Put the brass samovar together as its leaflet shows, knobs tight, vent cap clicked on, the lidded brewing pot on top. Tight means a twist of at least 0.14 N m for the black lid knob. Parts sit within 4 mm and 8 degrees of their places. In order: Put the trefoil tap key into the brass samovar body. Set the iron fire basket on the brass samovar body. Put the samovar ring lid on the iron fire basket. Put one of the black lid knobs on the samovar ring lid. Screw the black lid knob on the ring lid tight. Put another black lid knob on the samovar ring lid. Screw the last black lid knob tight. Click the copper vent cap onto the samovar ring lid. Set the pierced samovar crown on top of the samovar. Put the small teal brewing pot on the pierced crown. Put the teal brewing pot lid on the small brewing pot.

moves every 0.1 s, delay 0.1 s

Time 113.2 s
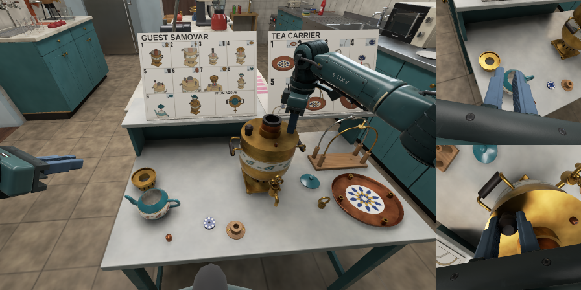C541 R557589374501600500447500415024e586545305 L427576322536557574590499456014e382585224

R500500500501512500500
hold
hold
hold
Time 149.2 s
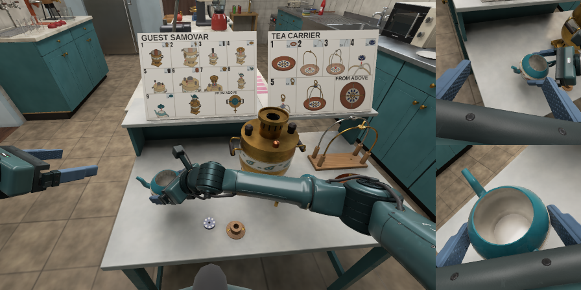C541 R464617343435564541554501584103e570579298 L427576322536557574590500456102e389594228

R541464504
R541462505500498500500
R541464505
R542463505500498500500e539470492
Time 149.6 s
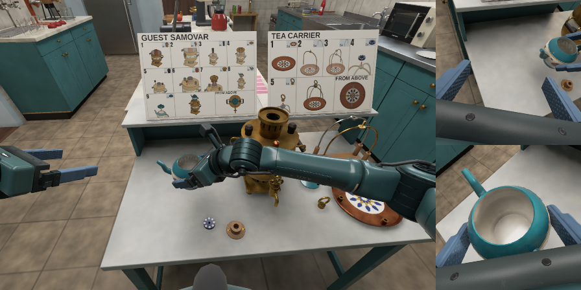C541 R482602344434564539551500586103e588570298 L427576322536557574590500456102e389594228

R542463504
R542462505
R541463505500498501500
R542463505
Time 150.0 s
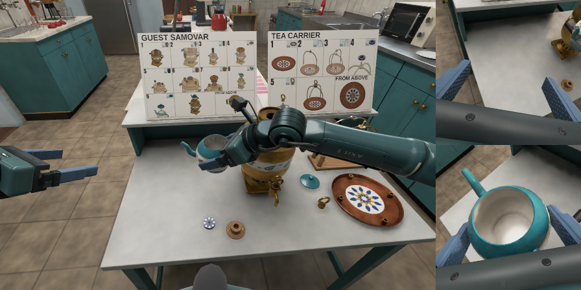C541 R500586346433564538550500587103e603558293 L427576322536557574590500456102e389594228

R542463505500498500500
R542463505
R544466504501497500500
R546470503501496500500
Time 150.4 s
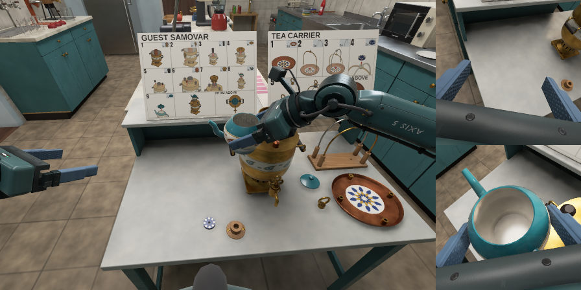C541 R518571347432564536547500588103e615550285 L427576322536557574590500456102e389594228

R546474506500497500500
R543476509500498500500
R527485507500498501500
R509495503
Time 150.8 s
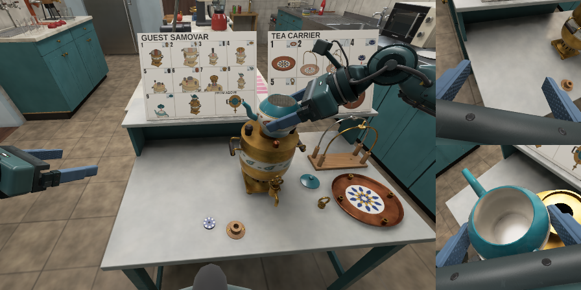C541 R536561349430564533542500591103e622546277 L427576322536557574590500456102e389594228

hold
hold
R501500512
R502501524
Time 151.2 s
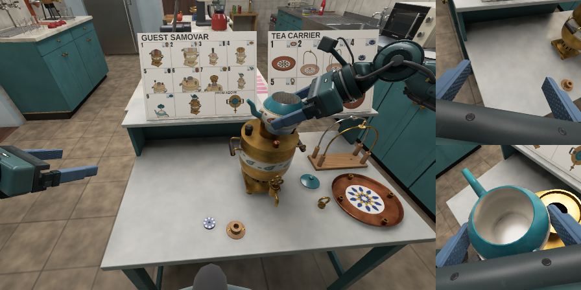C541 R537560350430564532542500591103e623546277 L427576322536557574590500456102e389594228

R502501529501500499500
R503501528501501499500e488497515
R503500527
R503500527
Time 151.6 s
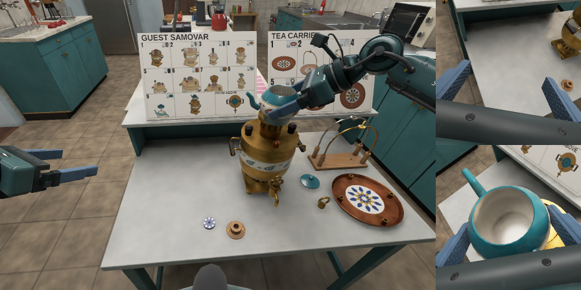C541 R538561362430564533542499591103e618547283 L427576322536557574590500456102e389594228

R502502524
R502503519
R501504511
R501505504
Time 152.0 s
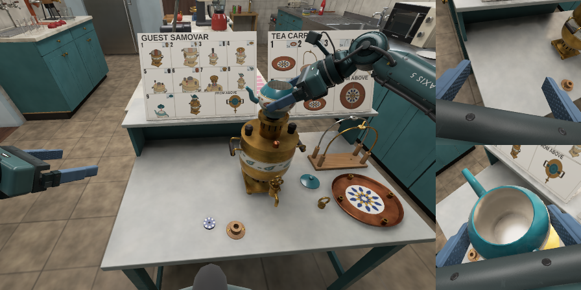C541 R539562372430564533542500591103e612547289 L427576322536557574590500456102e389594228

R501504501
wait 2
R500499499
hold
R500501500
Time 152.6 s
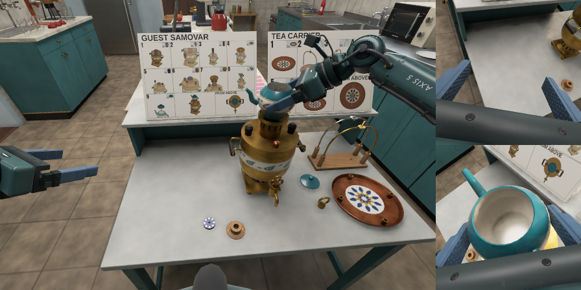C541 R539563372430564533542499591103e611547289 L427576322536557574590500456102e389594228

R500503500
R500504500
R500504499
R500504499
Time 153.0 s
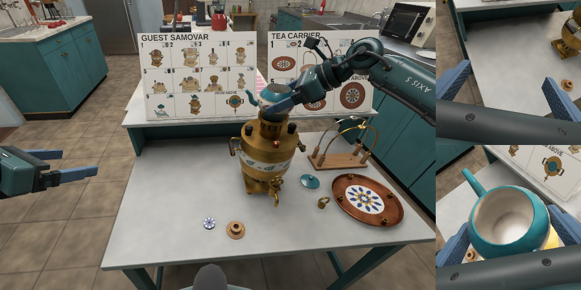C541 R539565372430564533542499591103e611548289 L427576322536557574590500456102e389594228

R500504500
R500502500
hold
hold
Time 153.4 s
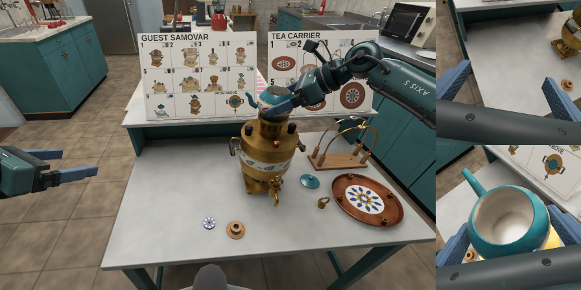C541 R539566372430563533542499591103e611549289 L427576322536557574590500456102e389594228

R500501500500500500510
hold
hold
hold
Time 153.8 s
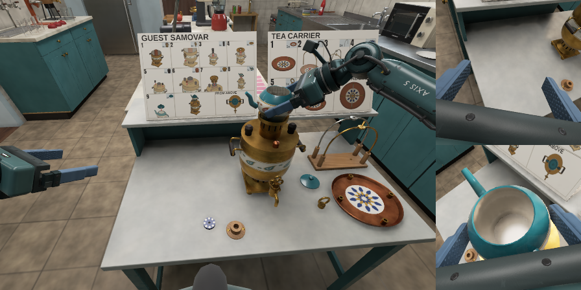C541 R539566372430563533542499591110e611549289 L427576322536557574590500456102e389594228

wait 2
R503486499
R506473498
R508467497
R508470497
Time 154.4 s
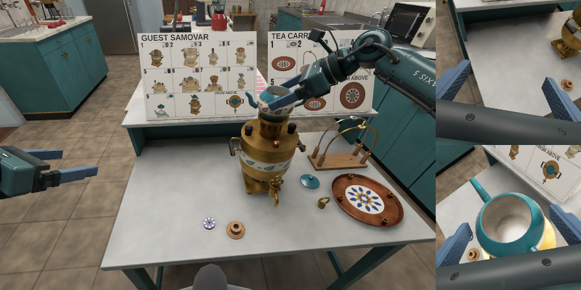C541 R540559372430563533542499591110e612547289 L427576322536557574590500456102e389594228

R513474499
R519482500500500500460
R531498503500500499460
R540514505500500499460 L500500500
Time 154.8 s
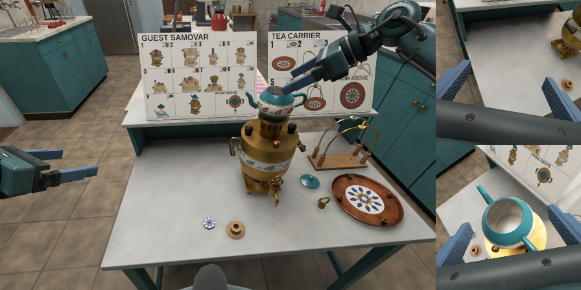C541 R547550371430564533542499591102e613542288 L427576322536557574590500456102e389594228

R540527503500501500466
R534535500501502500500
R527542498501503500500
R521546497501503501500
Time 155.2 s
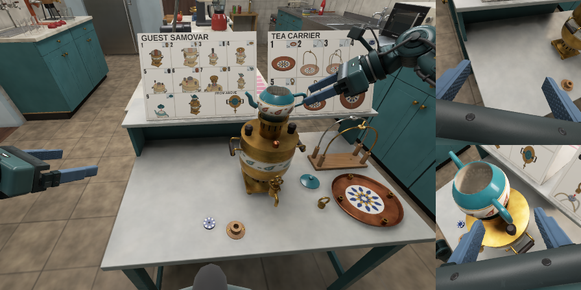C541 R563562373431563535544498590066e617546283 L427576322536557574590500456102e389594228

R519548496501502502500
R520548496501502502500
R520547496500503502500
R519547495500503501500e505513488
